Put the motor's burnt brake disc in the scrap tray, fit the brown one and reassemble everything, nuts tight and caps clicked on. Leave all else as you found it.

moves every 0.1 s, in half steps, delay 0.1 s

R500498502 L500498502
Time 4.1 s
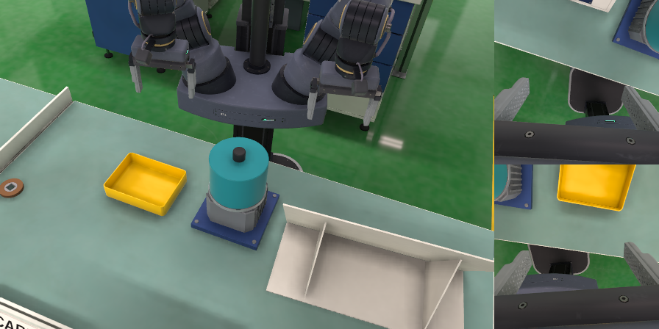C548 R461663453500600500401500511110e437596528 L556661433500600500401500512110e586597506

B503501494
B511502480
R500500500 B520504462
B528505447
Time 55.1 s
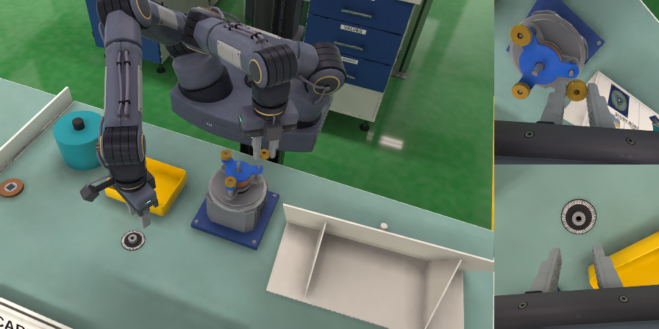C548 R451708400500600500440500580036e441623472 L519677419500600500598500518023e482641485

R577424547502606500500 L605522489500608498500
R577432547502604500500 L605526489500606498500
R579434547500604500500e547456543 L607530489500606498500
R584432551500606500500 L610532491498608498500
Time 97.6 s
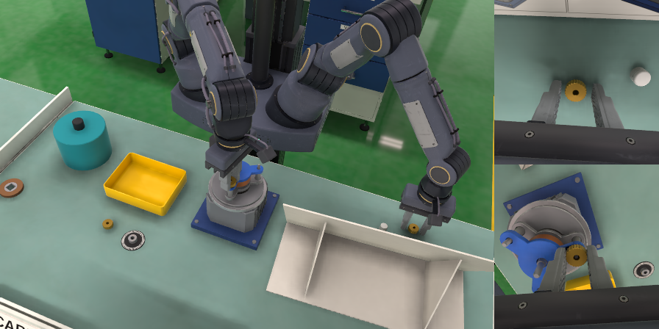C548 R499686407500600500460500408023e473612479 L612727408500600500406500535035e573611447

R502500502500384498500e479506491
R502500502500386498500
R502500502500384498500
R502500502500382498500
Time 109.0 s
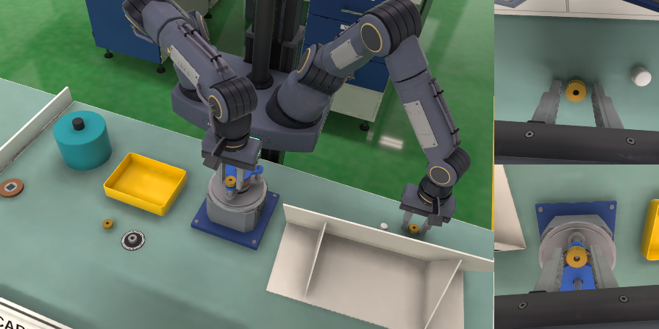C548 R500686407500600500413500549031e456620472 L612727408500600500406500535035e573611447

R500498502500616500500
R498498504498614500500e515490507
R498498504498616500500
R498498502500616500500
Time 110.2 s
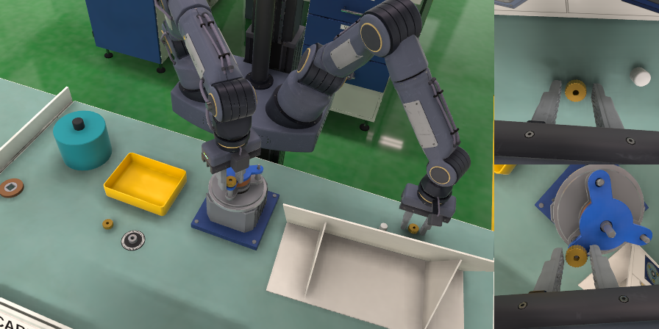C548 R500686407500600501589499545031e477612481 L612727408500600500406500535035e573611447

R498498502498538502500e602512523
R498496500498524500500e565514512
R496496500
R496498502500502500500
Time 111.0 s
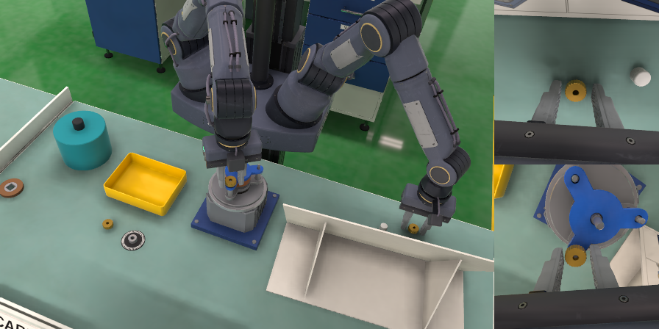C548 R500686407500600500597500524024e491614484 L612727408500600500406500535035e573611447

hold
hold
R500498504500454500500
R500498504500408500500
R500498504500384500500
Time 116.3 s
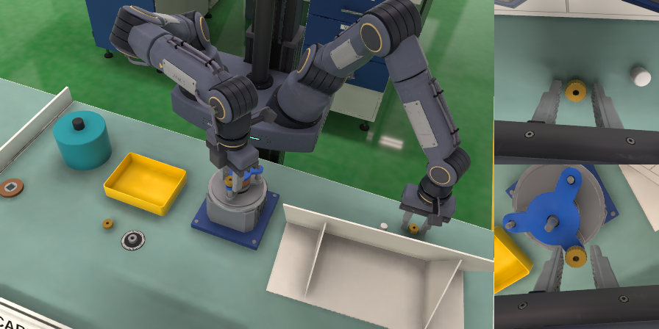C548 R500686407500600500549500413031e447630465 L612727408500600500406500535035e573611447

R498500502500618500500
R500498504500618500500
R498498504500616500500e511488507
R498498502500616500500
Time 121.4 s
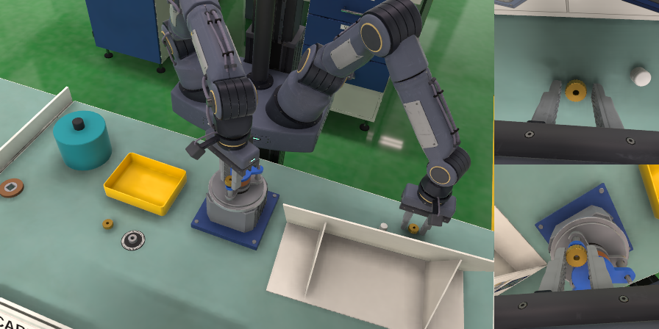C548 R500686407500600500416499555023e473612480 L612727408500600500406500535035e573611447

R500492502500386498500
R500492502500382498500
R500492502500384498500
R500492502500382498500
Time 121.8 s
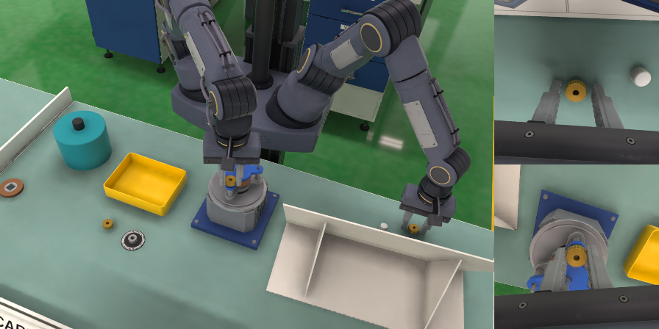C548 R500686407500600501403500476023e468613478 L612727408500600500406500535035e573611447

R500492502500384498500
R500492502500382498500
R500492502500386498500
R500492502500382498500
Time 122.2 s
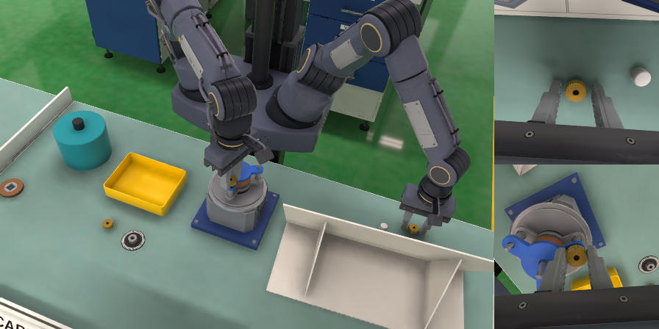C548 R499686407500600501454500411023e463615476 L612727408500600500406500535035e573611447

R500492502500386498500
R500492502500384498500
R500492502500382498500
R500492502500384498500
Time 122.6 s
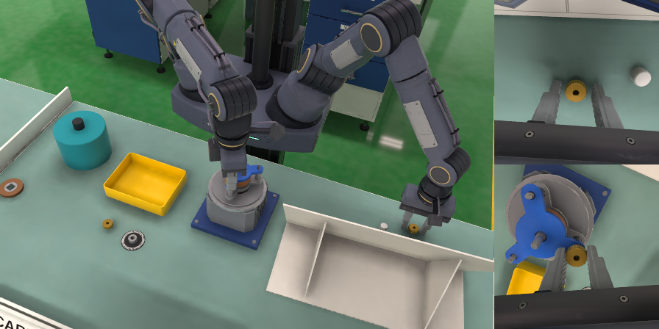C548 R499686407500600501535501406023e459618474 L612727408500600500406500535035e573611447

R500494502498386500500
R500494502498384500500
R500494502500386498500
R500494502500382498500
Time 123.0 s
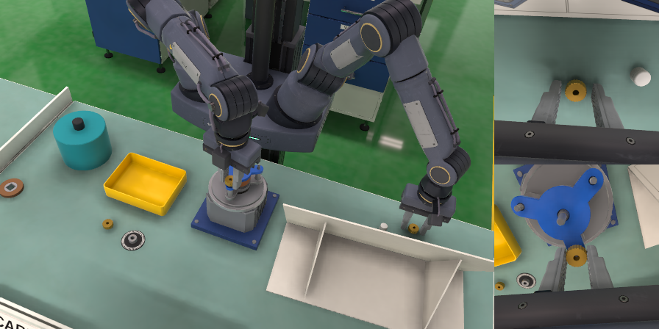C548 R500686407500600500593501463023e455620471 L612727408500600500406500535035e573611447

R500494502500390498500
R500500504500420500500
R498500504500454500500
R498500504500470500500
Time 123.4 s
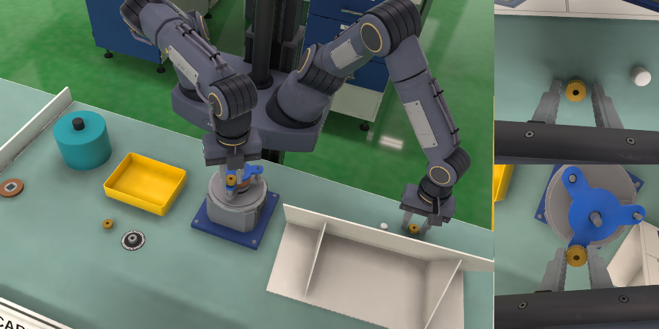C548 R500685407500600500596500528023e453622470 L612727408500600500406500535035e573611447

R498500504500474500500
R498500502500476500500
R500498504500476500500e495510492
R500500504500474500500e478534477
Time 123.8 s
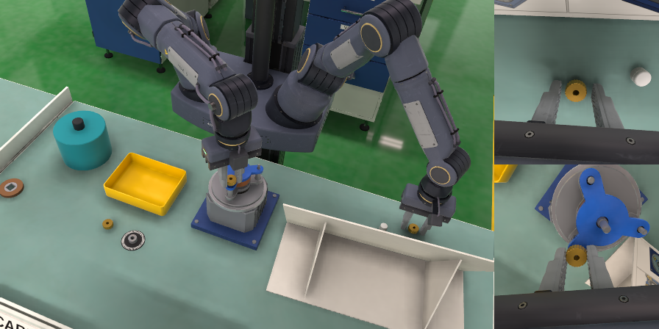C548 R500685407500600500589500546023e452623469 L612727408500600500406500535035e573611447

R502500504500472500500e461570459
R500500504500476500500e459592451
R498496502500486498500e474570466
hold
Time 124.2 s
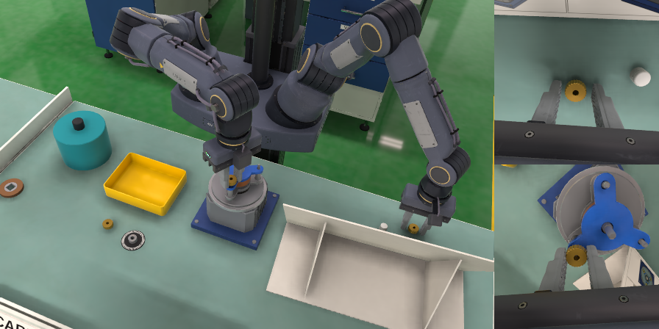C548 R500685407499600500579501561023e445637462 L612727408500600500406500535035e573611447

hold
hold
R498490504 L498488502
R498478504e506508494 L498480502
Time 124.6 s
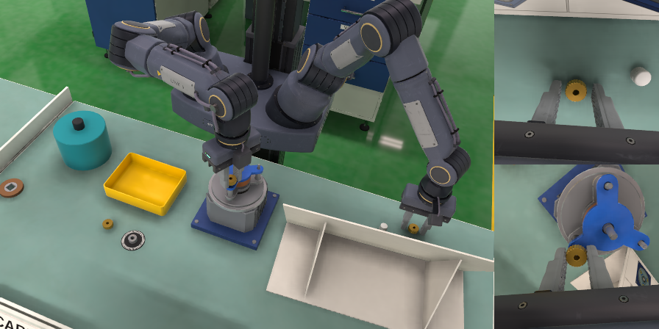C548 R500685407500600500579500561023e445638462 L612727408500600500406500535035e573611447

R500462502e509516489 L500470502
R494456506500508500500e507518487 L496462502500500500540
R476462528500546500500e477492510 L480442503500506500540
R453480551500588500500e442466534 L460428507500510500540
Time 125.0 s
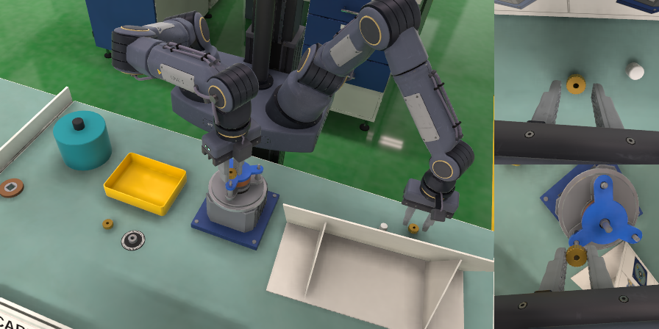C548 R499677408500600500582500557023e443639461 L612720408500600499406500535035e572607452

R438500566500612500500 L437422510500512500540
R437518570500616500500 L419430513502514500540
R440528568502614500500e426474555 L409442512502514500540
R440530566502616500500e432474561 L403448513500514500540
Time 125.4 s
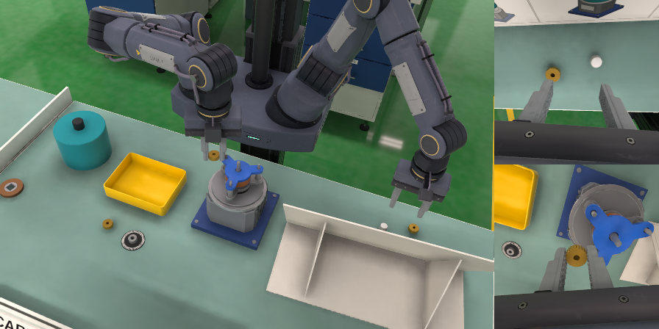C548 R487679421500600499599500483023e427631473 L598705410500600500410500544069e568598467

R440532566500616500500e440468568 L401452513500512500500
R440534566500616500500e447464574 L399454515500512500500
R442536566502614500500e457464575 L397456513500514500500
R442538564502616500500e467462578 L395460513500514500500
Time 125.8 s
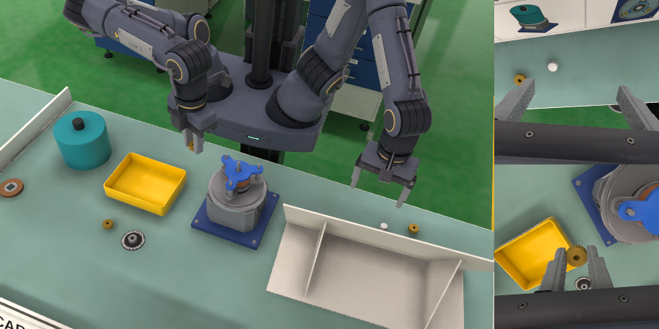C548 R475686434500600500553500415023e415624488 L577695412501600499414501552101e570594479

R444540562500614500500e477460580 L397462513502514502500
R442542564500614500500e485458581 L395462513502514502500
R444542564500614500500e493460579 L397466513500514500500
R446544560500614500500 L395468513500514500500
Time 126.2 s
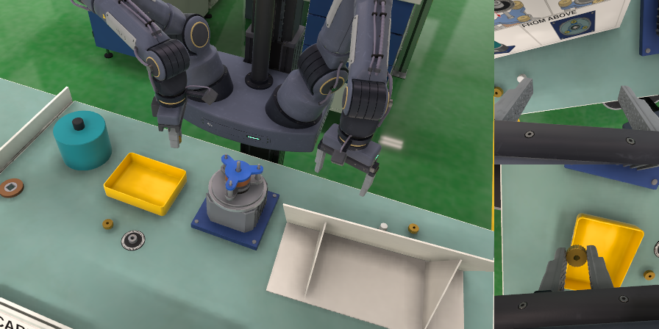C548 R463695447500600500474500403023e412616505 L555688414501600500420500560101e568593483

R446548560500616500500 L393468513500514502500
R448550560500616500500 L393470513500512502500
R450552557500616500500 L395472513500512502500e448498501
R451558553500614500500 L395474513500514500500e440500500
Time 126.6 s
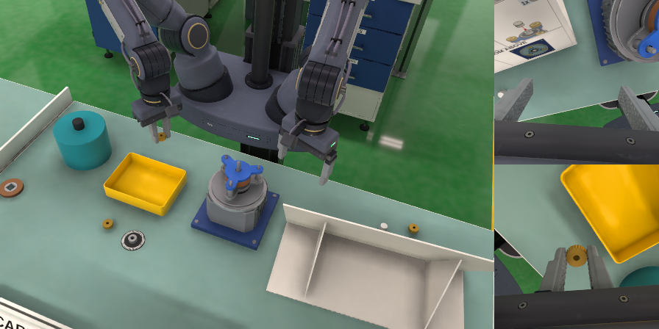C548 R452706459500600500411500455023e415608518 L533681417501600500426501567101e559592484

R459566547500612500500 L395476513500514500500e440502498
R468572538500608500500 L393480513500514502500e440504496
R483564521500568500500 L401488513500514502500
R495554508500528500500 L411500512500512500500
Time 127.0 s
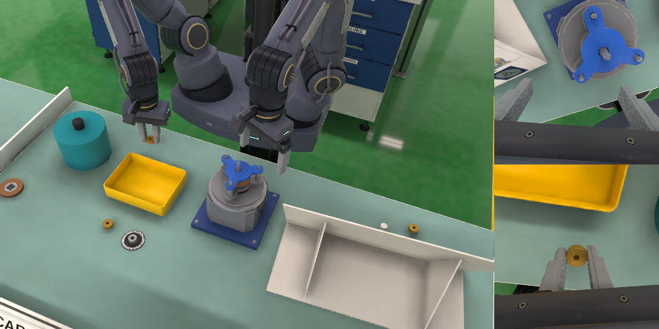C548 R444720468500600500405500530023e415609517 L511677419500600500433500575101e547593483

R502534502 L448526507500508500500
R502518500 L482550503
R502508502 L502556502
L506546502
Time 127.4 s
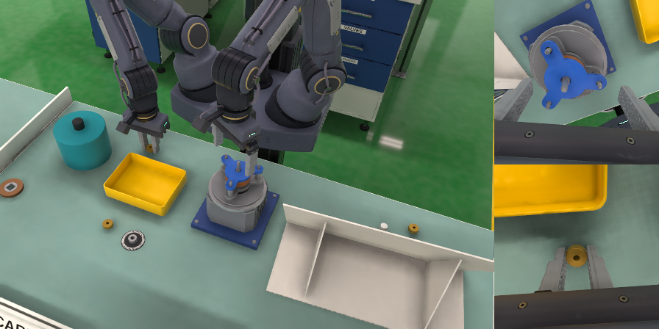C548 R443727468500600500406500535023e414611513 L501682420501600500437501578101e540595481

R502500502 L504530500
R502500502500500500513 L502518500500500502460
L502506502500500502460
L502500502500500500460
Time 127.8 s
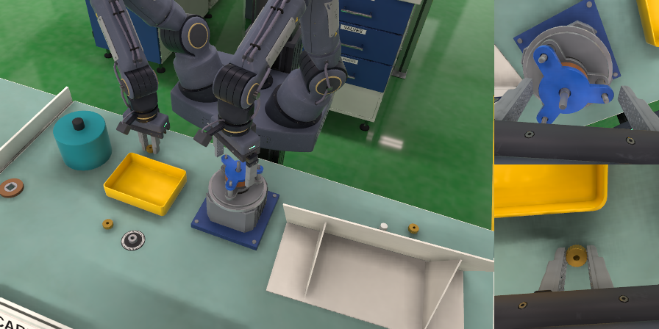C548 R443727468500600500406500535023e414611513 L501690420500600500437500578101e539596479

hold
hold
L502498502498500500460
L502498502498500500490
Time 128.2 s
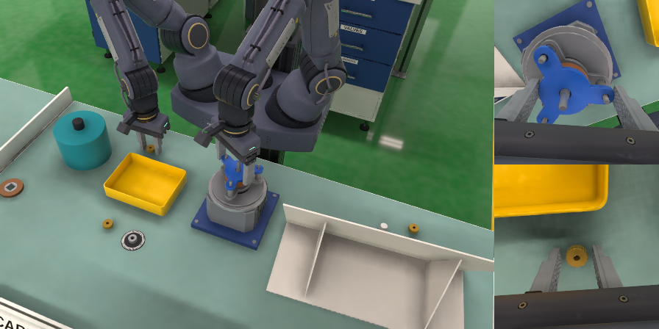C548 R443727468500600500406500535036e414611513 L501690420500600500437500578085e539596480

L502498502500500500490
L502500502500500500490
hold
hold
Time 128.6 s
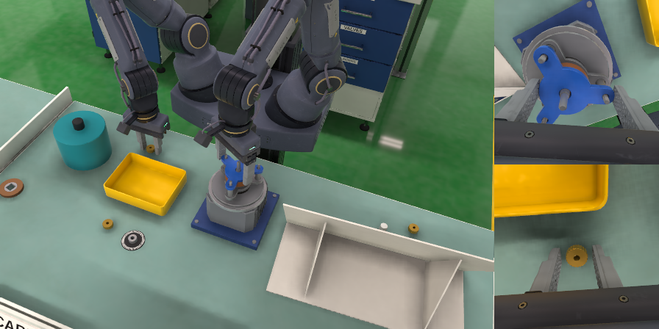C548 R443727468500600500406500535036e414611513 L501690420500600500437500578085e539596479

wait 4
R502500500
hold
hold
hold
R502488502 L502488502
R502478502 L502476502
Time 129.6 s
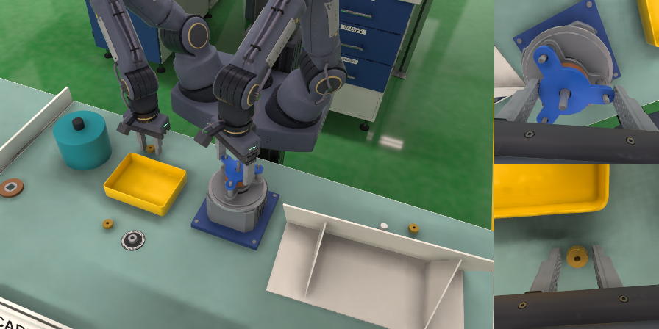C548 R444727468500600500406500535036e414611513 L501690420500600500437500578085e539596480

R502468502e503490522 L500456502
R504462500500500500526e506488526 L500444502e511494515
R511444491e514482529 L500430502e513494515
R523428482 L504426502e519494513
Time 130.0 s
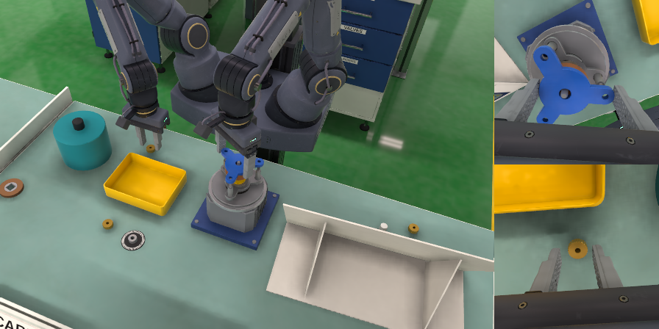C548 R444720468500600500406500535036e416608519 L501681420500600500437500578085e542594482

R540422469 L524424502e533492512
R551426458 L546434505
R561432452 L575464507
R567436447 L599498507
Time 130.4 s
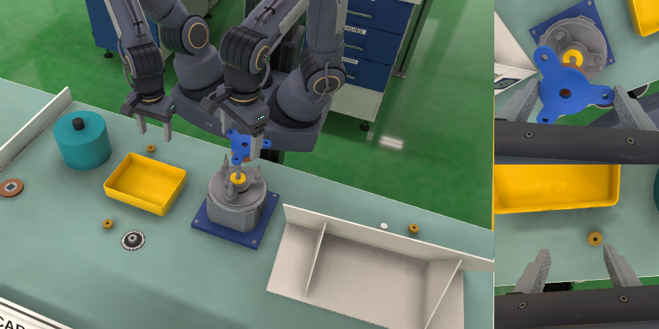C548 R452704460500600500406500535062e420605518 L507667421500600500437500578085e552592485

R569440445 L607528509
R569444445 L601542509
R572448443 L599554511
R570452445 L595558510
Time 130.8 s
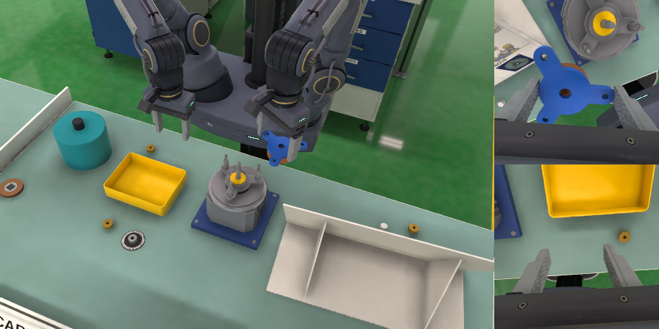C548 R467692449500600500406500535062e424606506 L529674422500600500437500578085e569593487

R572452443e529518428 L591564510
R572454441500502500500 L587568508
R572460441 L581572509
R574462439 L577576509
